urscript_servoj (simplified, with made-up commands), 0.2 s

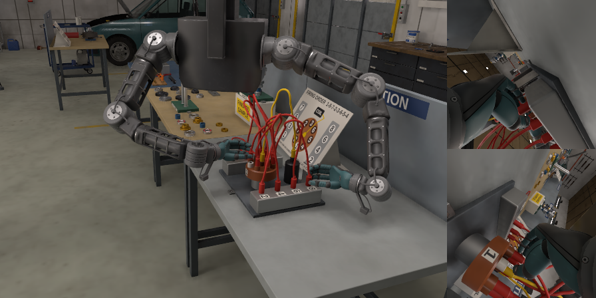R joints 41 20 -82 94 -52 69 -4, 223 152 934, -26 96 -11, -96 -27 -9, 29, tips 15 25 124, 21 69 126, 4 68 125, -12 69 122. L joints 33 72 -79 71 -26 107 -50, 283 384 889, 18 -98 -6, 98 18 1, 28, tips 15 -25 124, 21 -69 125, 4 -67 124, -13 -69 121. Torso joints 405. Base. Camera 1501 315 1500, -90 -18 -39, -20 98 2
right: servoj([0.7196, 0.3496, -1.4316, 1.6359, -0.9140, 1.2013, -0.0721])
right: rq_move(178)
right: set_thumb([0.015, 0.025, 0.124])
right: set_index([0.021, 0.069, 0.126])
right: set_middle([0.004, 0.068, 0.125])
right: set_ring([-0.012, 0.069, 0.122])
left: servoj([0.5705, 1.2643, -1.3869, 1.2308, -0.4453, 1.8752, -0.8802])
left: rq_move(181)
left: set_thumb([0.015, -0.025, 0.124])
left: set_index([0.021, -0.069, 0.125])
left: set_middle([0.004, -0.067, 0.124])
left: set_ring([-0.013, -0.069, 0.121])
set_torso([0.405])
set_base([0.000, 0.000, 0.0000])

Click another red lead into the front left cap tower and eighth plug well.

right: servoj([0.7191, 0.3688, -1.4274, 1.6463, -0.9093, 1.2097, -0.0767])
right: rq_move(180)
left: servoj([0.5659, 1.2684, -1.3880, 1.2185, -0.4465, 1.8865, -0.8880])
left: rq_move(174)
left: set_middle([0.003, -0.072, 0.125])
left: set_ring([-0.012, -0.069, 0.122])
set_base([0.000, 0.000, -0.0001])
